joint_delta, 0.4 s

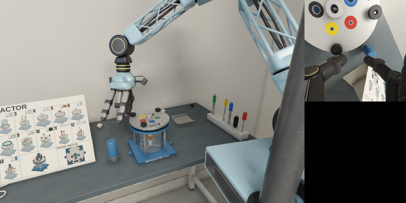R joints -8 34 50 104 -21 57 -87, 470 468 198, -13 6 -99, -88 46 14, 36, tips 0 -30 176, 30 114 166, 0 29 178, -30 125 157. Torso joints 452. Base. Camera -278 473 535, 92 -16 -37, -18 -98 -4

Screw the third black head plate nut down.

R536494505516502491468502t500497500i500506495m500500500r500500501 B500500500
